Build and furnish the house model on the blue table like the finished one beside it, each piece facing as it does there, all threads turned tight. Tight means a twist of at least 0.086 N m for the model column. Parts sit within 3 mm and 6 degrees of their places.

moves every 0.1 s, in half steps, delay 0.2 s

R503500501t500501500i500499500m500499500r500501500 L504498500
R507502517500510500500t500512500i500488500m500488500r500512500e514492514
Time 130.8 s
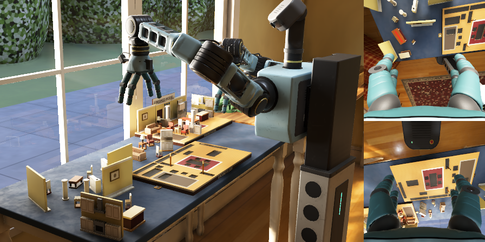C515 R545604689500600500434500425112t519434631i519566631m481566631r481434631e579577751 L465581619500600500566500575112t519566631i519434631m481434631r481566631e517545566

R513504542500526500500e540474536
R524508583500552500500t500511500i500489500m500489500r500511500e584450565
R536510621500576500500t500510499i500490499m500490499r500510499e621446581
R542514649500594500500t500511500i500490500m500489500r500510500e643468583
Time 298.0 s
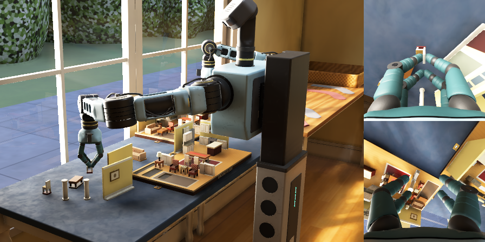C515 R530616786500600500495500400057t519464631i519537631m481536631r481464631e604579780 L417647661500600501599500512000t519507631i519492631m481494630r481505630e452585593

L584386533499480498500
L613414545499474498500
L636450555497468499500
L649476561499464498500e488488541
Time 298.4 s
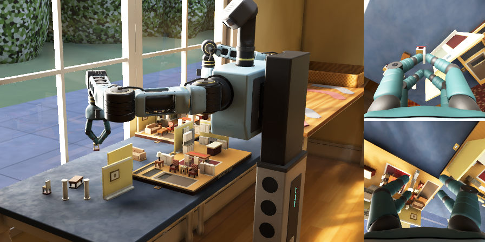C515 R530616786500600500495500400057t519464631i519537631m481536631r481464631e604579780 L428627666499600501598500521000t519507631i519492631m481494630r481505630e452580593

L655492565499464498500e485492553
L657500564499464498500e484488569
L659502564499464498500
L659502564501462497500
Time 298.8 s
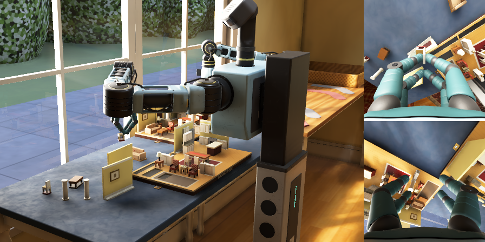C515 R530616786500600500495500400057t519464631i519537631m481536631r481464631e604579780 L452624676499600500591501540000t519507631i519492631m481494630r481505630e450578600

L659502564501462497500
L659502564501462497500
L659502564502462499500
L659502564502462499500
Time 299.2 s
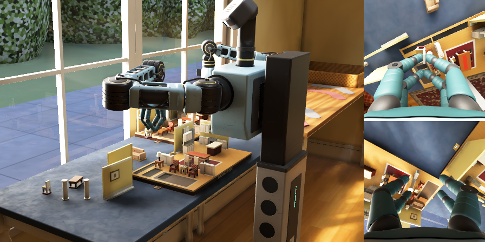C515 R530616786500600500495500400057t519464631i519537631m481536631r481464631e604579780 L478625687499600500581501559000t519507631i519492631m481494630r481505630e448577618

L658506562501464497500
L656514561501464497500
L643538555501468497500
L623562548502470499500
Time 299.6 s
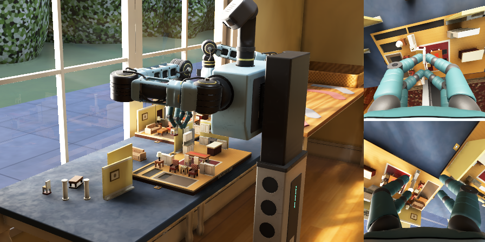C515 R530616786500600500495500400057t519464631i519537631m481536631r481464631e604579780 L503626698499600499567501574000t519507631i519492631m481494630r481505630e453575641

L591588535502478499500
R499498496 L560602521503486497500
L532602509
L513588501
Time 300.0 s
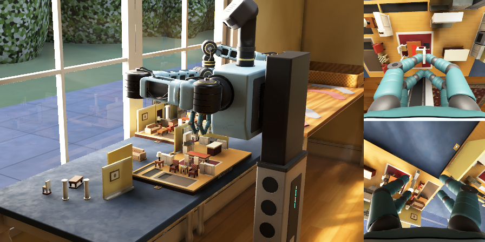C515 R530616786500600500495500400057t519464631i519537631m481536631r481464631e604579780 L520638705499600499556502583000t519507631i519492631m481494630r481505630e461580657

L506564498502498499500
L504540499
L501522497
L501512497
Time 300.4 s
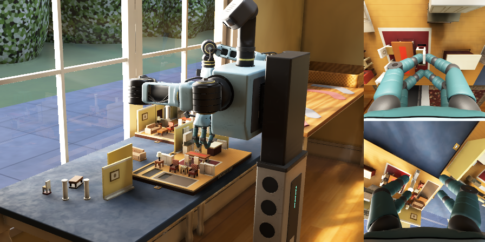C515 R529616786500600500495500400057t519464631i519537631m481536631r481464631e604579780 L521650706500600500555500584000t519507631i519492631m481494630r481505630e463586658

hold
hold
hold
hold
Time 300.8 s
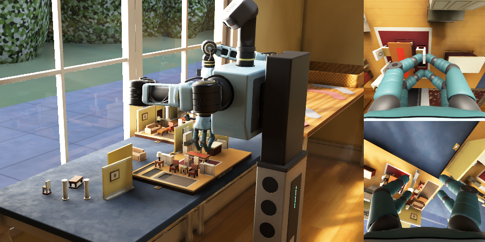C515 R530616786500600500495500400057t519464631i519537631m481536631r481464631e604579780 L521652706500600500555500584000t519507631i519492631m481494630r481505630e463586658

hold
L501502497
L501504497
L501506497
L499506498
L499508498
Li499517492
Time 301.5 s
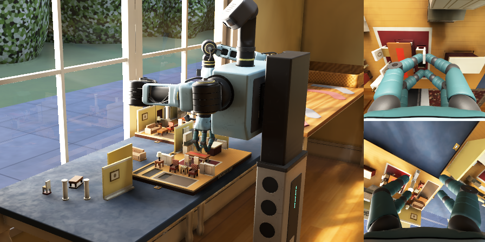C515 R530616786500600500495500400057t519464631i519537631m481536631r481464631e604579780 L521653706500600500555500584000t519507631i519492631m481494630r481505630e463587658

L501504497i499517492
L501502497501500502500i499517492
Li499517492
Li499517492
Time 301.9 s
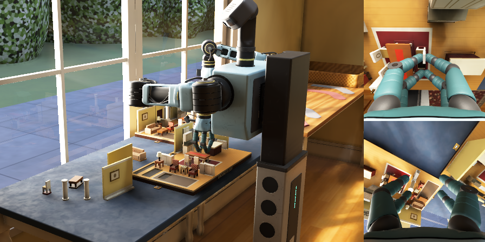C515 R530616786500600500495500400057t519464631i519537631m481536631r481464631e604579780 L521654706500600500555500584000t519507631i519492631m481494630r481505630e463587658

Li499517492
Li499517492
Li499517492
Li499517492
L501502497i499517492
L501504497t500493497i499513494m500510495r500490495
Lt500497499i500504498m500503498r500497498
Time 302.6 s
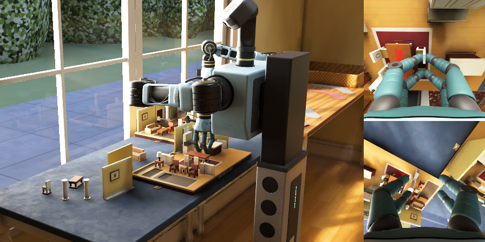C515 R530616786500600500495500400057t519464631i519537631m481536631r481464631e604579780 L521654706499600500555500584000t519507631i519492631m481494630r481505630e463587658

Lt500501500i500499500m500499500r500501500
Lt500503500i500497500m500497500r500503500
Lt500505500i500495500m500495500r500505500
hold
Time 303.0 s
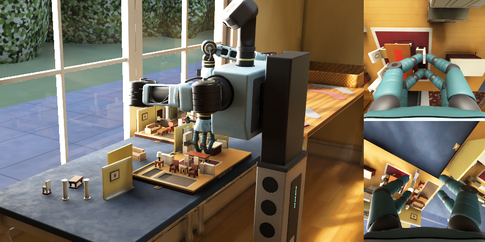C515 R530616786500600500495500400057t519464631i519537631m481536631r481464631e604579780 L521654706499600500555500584004t519509631i519490631m481493630r481507630e463587658

Lm500496500r500504500
Lm500497501r500503501
L499496498t500501500m500497501r500503501
L499480498
L499458498
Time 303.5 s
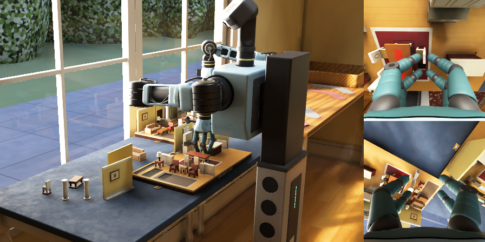C515 R530616786500600500495500400057t519464631i519537631m481536631r481464631e604579780 L521654706499600500555500584011t519513631i519486631m481488630r481512630e463587658

L489426500
L474404504500502500500
L439400514
L404414523499504498500
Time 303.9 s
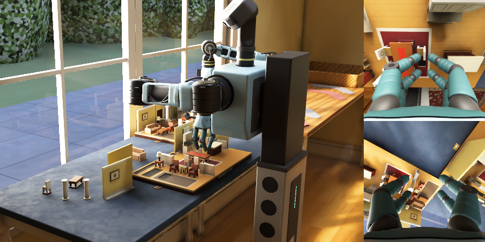C515 R530616786500600500495500400057t519464631i519537631m481536631r481464631e604579780 L521647706499600500555500584012t519514631i519486631m481486631r481514631e462583657

L371440532499506498500
L349464537500508500500t500505500i500496500m500495500r500505500
L339484539
L334494538501506502500t500504500i500496500
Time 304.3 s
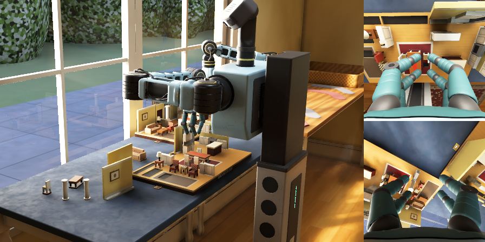C515 R530616786500600500495500400057t519464631i519537631m481536631r481464631e604579780 L505634711500600500557500582012t519514631i519486631m481486631r481514631e457578649

L332502539501506502500
L335512540501508502500
L349532537
L368554531501506502500
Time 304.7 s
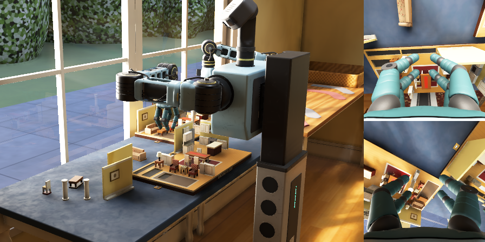C515 R530616786500600500495500400057t519464631i519537631m481536631r481464631e604579780 L477632717500600500560500580021t519519631i519482631m481482631r481518631e454578644

L405576521
L440588511
L472580505
L489562500
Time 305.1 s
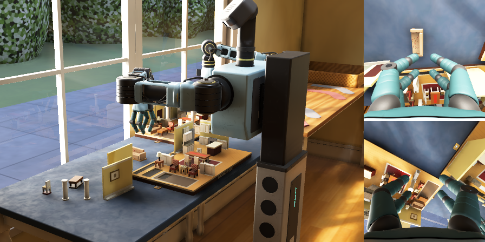C515 R529616786500600500495500400057t519464631i519537631m481536631r481464631e604579780 L457641723501600499563500578021t519519631i519482631m481481631r481518631e455583646

L497538499
hold
hold
hold
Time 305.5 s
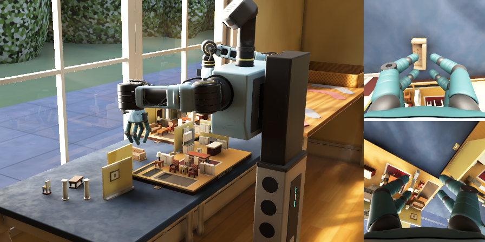C515 R530616786500600500495500400057t519464631i519537631m481536631r481464631e604579780 L454651723500600500563500578021t519519631i519482631m481481631r481518631e456587647

hold
L501518497
L501536497
L501546497
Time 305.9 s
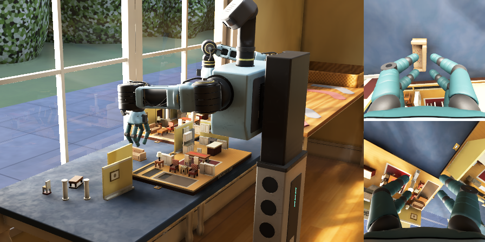C515 R530616786500600500495500400057t519464631i519537631m481536631r481464631e604579780 L454652723500600500563500578021t519519631i519482631m481481631r481518631e456587647

L501542497
L501528497
hold
hold
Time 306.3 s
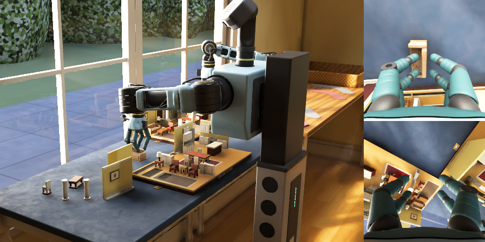C515 R529616786500600500495500400057t519464631i519537631m481536631r481464631e604579780 L454659723500600500563500578021t519519631i519482631m481481631r481518631e457591648

Lt500495500i500505500m500505500r500495500
hold
Lt500495500i500505500
Lt500495500i500505500m500505500r500495500
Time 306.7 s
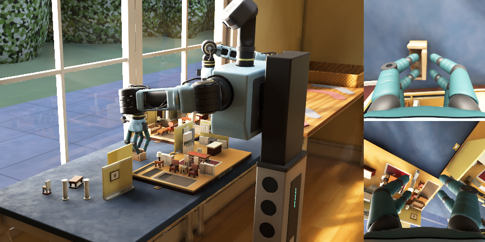C515 R530616786500600500495500400057t519464631i519537631m481536631r481464631e604579780 L454660723500600500563500578015t519515631i519484631m481484631r481516631e457591648

Lt500495500i500505500m500505500r500495500
Lt500495500i500505500
Lt500499500i500501500m500501500r500499500
Lt500496498i500508496m500506497r500494497
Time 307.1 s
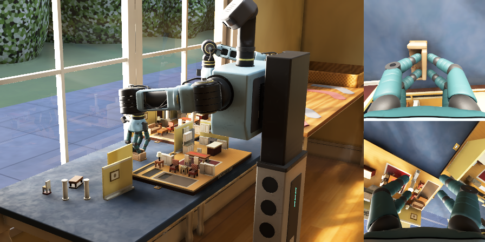C515 R530616786500600500495500400057t519464631i519537631m481536631r481464631e604579780 L454660723500600500563500578007t519511632i519488632m481488631r481512631e457591648

Lt500492496i500514493m500513494r500488494
Lt500489494i500518491m500516492r500484492
Lt500490495i500516492r500485493
hold
hold
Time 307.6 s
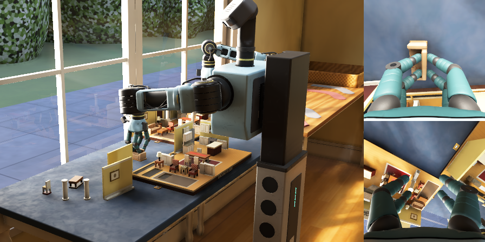C515 R529616786500600500495500400057t519464631i519537631m481536631r481464631e604579780 L454660723500600500563500578005t519510630i519489631m481489630r481510630e457591648

L501478497
L501456497
L501420491500494500500
L504392479500484500500
